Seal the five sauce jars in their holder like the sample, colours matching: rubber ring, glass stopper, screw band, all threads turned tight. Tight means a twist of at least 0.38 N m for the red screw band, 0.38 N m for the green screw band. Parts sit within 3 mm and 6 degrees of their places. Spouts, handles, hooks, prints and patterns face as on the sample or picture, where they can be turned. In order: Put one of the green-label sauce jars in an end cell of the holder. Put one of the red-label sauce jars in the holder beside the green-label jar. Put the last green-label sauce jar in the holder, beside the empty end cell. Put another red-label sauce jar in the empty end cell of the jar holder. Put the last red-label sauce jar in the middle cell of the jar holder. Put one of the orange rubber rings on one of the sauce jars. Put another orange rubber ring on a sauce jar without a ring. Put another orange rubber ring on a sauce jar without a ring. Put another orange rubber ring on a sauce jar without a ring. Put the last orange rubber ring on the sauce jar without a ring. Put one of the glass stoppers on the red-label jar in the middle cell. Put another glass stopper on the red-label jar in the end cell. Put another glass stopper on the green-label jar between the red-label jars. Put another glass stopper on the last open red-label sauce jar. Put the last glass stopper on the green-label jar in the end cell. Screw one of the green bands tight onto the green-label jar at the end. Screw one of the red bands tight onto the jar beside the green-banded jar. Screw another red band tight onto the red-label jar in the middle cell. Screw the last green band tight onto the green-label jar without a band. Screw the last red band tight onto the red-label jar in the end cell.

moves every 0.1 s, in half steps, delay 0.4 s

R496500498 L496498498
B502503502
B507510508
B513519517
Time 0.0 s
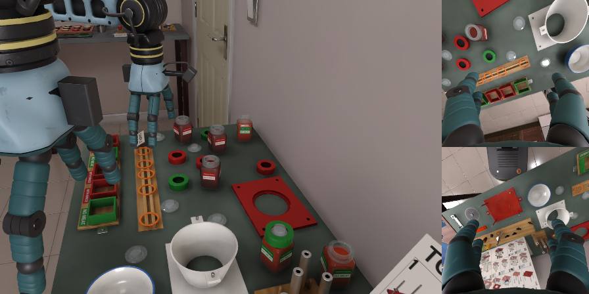C531 R463549302500600500514500599112t519434631i519566631m481566631r481434631e423507237 L464576398500600500485500401112t519566631i519434631m481434631r481566631e390523415

B519529526
B525538533
B530546539
B533551544
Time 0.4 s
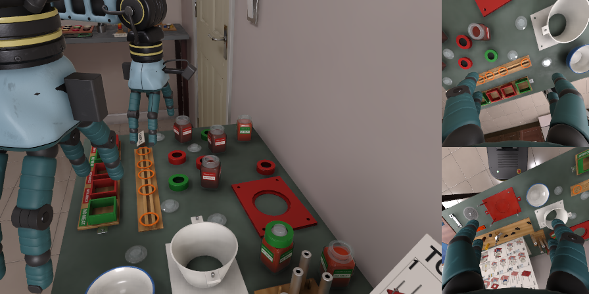C531 R465549306500600500512500599112t519434631i519566631m481566631r481434631e428508243 L464575403500600500488500401112t519566631i519434631m481434631r481566631e390523419

R497498501 B535555547
B536556548
L496498498 B536557549
B535555547
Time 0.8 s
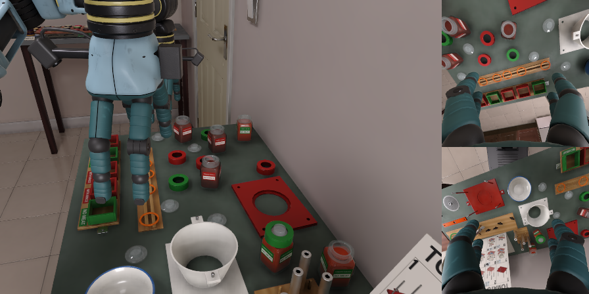C531 R478549336500600500501500600112t519434631i519566631m481566631r481434631e447508267 L467576431500600500499500400112t519566631i519434631m481434631r481566631e391523439

B533551544
B529545539
B525538534
B520530526
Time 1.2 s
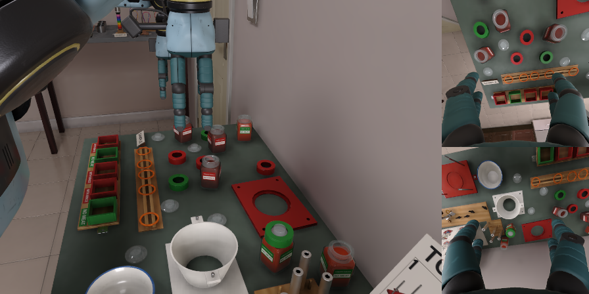C531 R489549374500600500487500599112t519434631i519566631m481566631r481434631e468507301 L465576467500600500513500401112t519566631i519434631m481434631r481566631e388523463

B514521518
B507511509
hold
hold
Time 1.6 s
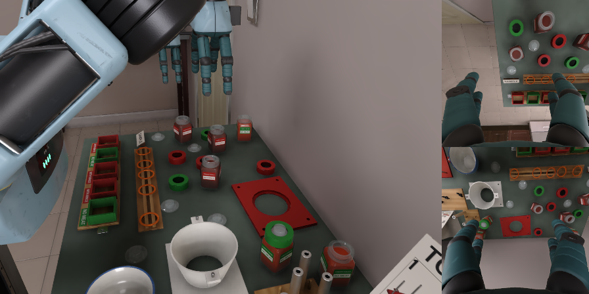C531 R494549400500600499478500597112t519434631i519566631m481566631r481434631e478507322 L460576490500600500522500403112t519566631i519434631m481434631r481566631e384523477

hold
hold
hold
R499500502
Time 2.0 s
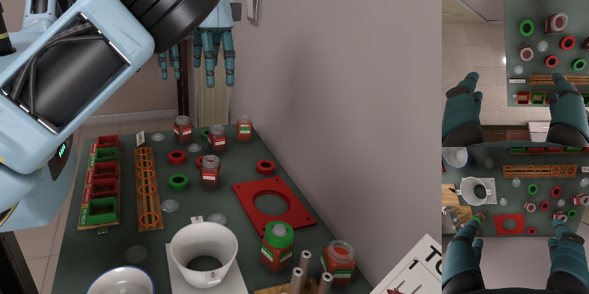C531 R494549406500600500475500597112t519434631i519566631m481566631r481434631e482507331 L459575495500600500525500403112t519566631i519434631m481434631r481566631e383523483

hold
hold
hold
hold
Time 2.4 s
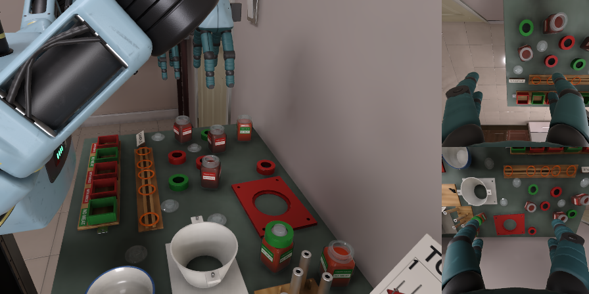C531 R494549407500600500475500597112t519434631i519566631m481566631r481434631e482508332 L459576496500600500525500403112t519566631i519434631m481434631r481566631e383523483

hold
R516516481500502500500t500507500i500493500m500493500r500507500
R537532461500504500500t500512500i500488500m500488500r500512500
R562554439500508500500t500511500i500489500m500489500r500511500
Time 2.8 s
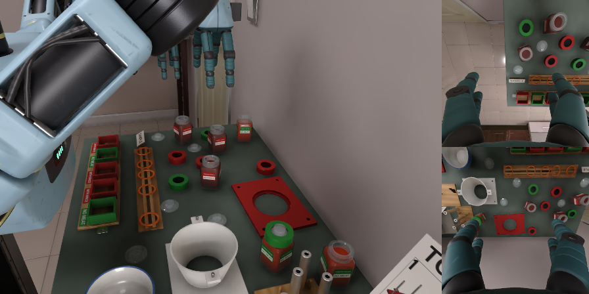C531 R494549406500600500475500597112t519434631i519566631m481566631r481434631e482507332 L459576495500600500524500403112t519566631i519434631m481434631r481566631e383523483

R579566426500510500500t500511499i500489499m500489499r500511499e539524435
R587576418500512500500t500511500i500489500m500489500r500511500e537528429
R589578415500512500500t500511500i500489500m500489500r500511500
R589580415500512500500t500512500i500488500m500488500r500512500
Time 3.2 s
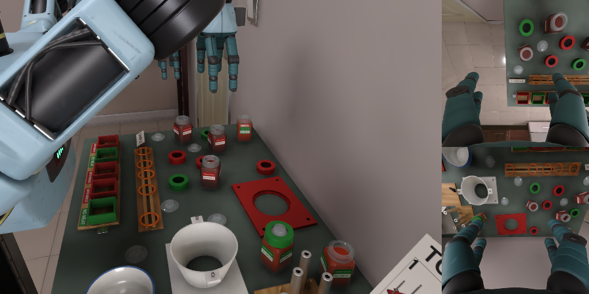C531 R499553402500600500477500597095t519445631i519556632m481556632r481444632e485509327 L459576496500600500524500403112t519566631i519434631m481434631r481566631e383523483

R590580413500512500500t500512500i500489500m500489500r500511500
R590580413499510497500t500512500i500489500m500489500r500511500e526538444
R590580413499512497500t500505500i500489500m500489500r500511500e521538448
R589580415498510499500t500505500i500495500m500495500r500505500e519540453
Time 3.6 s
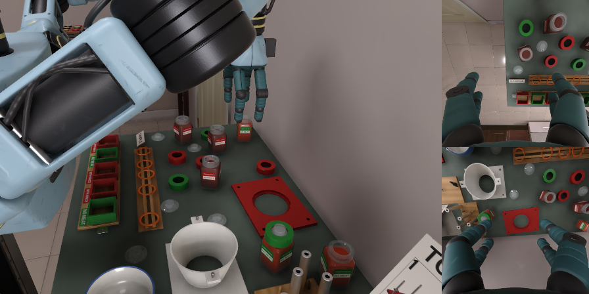C531 R511563392500600500482500598072t519457631i519545631m481545631r481455631e489512319 L459576496500600500524500403112t519566631i519434631m481434631r481566631e383523483

R589578415500512500500i500495500m500495500r500505500e519542458
R590580413500512500500t500506499i500494499m500494499r500506499e518544464
R592580414501512498500t500501500i500499500m500499500r500501500
R592580414499512497500i500499500m500499500r500501500
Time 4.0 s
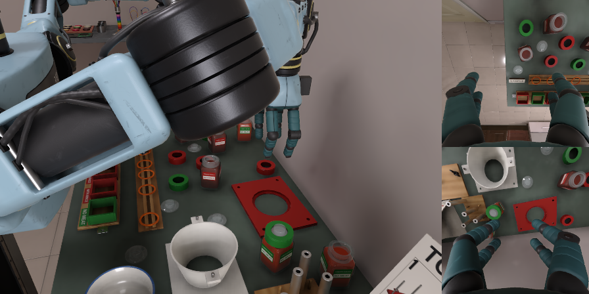C531 R527577377500600500489500599047t519469631i519532631m481532631r481468631e495520307 L459576496500600500525500403112t519566631i519434631m481434631r481566631e383523483

R588580417499512497500
R581578422498510499500
R570574432499508497500
R552562450499506497500
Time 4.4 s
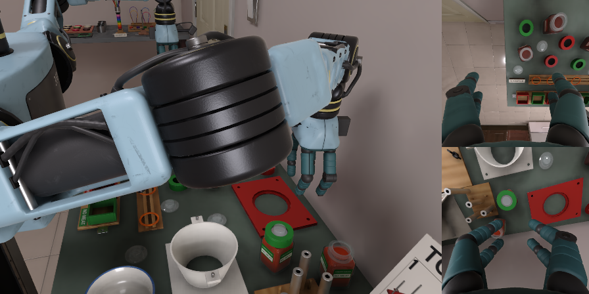C531 R541590364499600501495499600041t519472631i519529631m481529631r481471631e497527302 L459576496500600500525500403112t519566631i519434631m481434631r481566631e383523483

R532548467
R516530481
hold
hold
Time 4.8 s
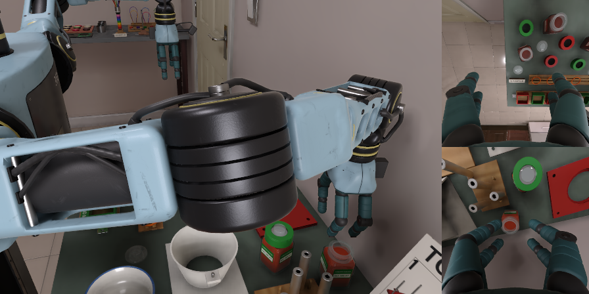C531 R553602354499600500500500600041t519471631i519529631m481529631r481471631e499535300 L459576496500600500525500403112t519566631i519434631m481434631r481566631e383523483

hold
R499500497
hold
R498502499
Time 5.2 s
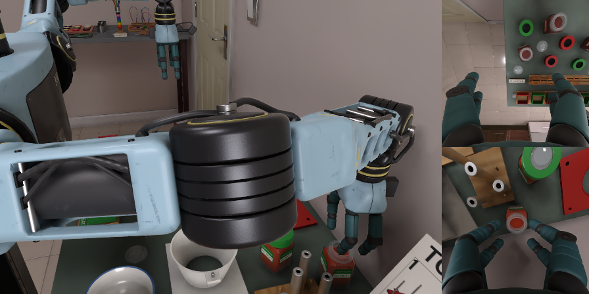C531 R555605351500600500501500600041t519471631i519529631m481529631r481471631e500537300 L459576496500600500525500403112t519566631i519434631m481434631r481566631e383523483

R497512501502500501500e501502507
R496526503e504508511
R496540503
R496546500
R496540498
R497528496
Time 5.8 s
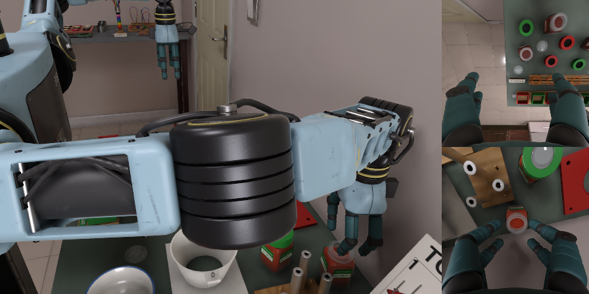C531 R555607352500600500501500600041t519471631i519529631m481529631r481471631e500537300 L459576496500600500524500403112t519566631i519434631m481434631r481566631e383523483

R497516496
hold
hold
hold
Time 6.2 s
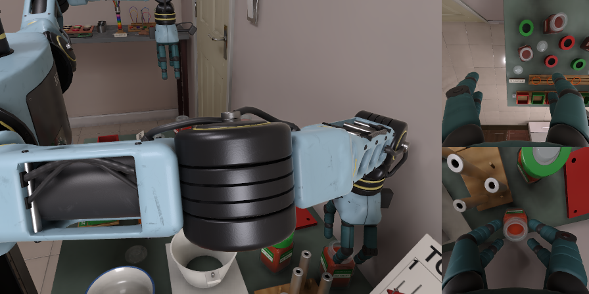C531 R555613352500600500501500600041t519471631i519529631m481529631r481471631e500540301 L459576496500600500525500403112t519566631i519434631m481434631r481566631e383523483

hold
hold
hold
R497498496
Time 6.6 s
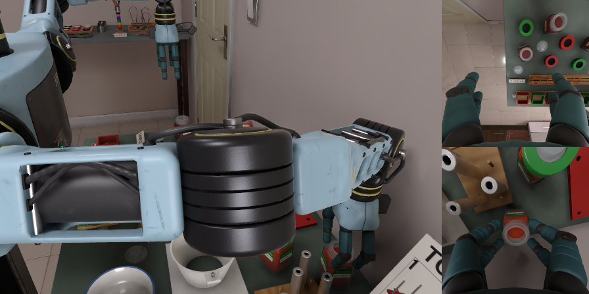C531 R554614352500600500501500600041t519471631i519529631m481529631r481471631e500540301 L459576496500600500525500403112t519566631i519434631m481434631r481566631e383523483

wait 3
Rt500512500i500488500m500488500r500512500
hold
Rt500502499i500497499m500497499r500503499
Rt500503498i500492497m500492497r500508497
Rt500510495i500483493m500483493r500517493
Rt500514495i500478491m500478491r500523491
R496486498
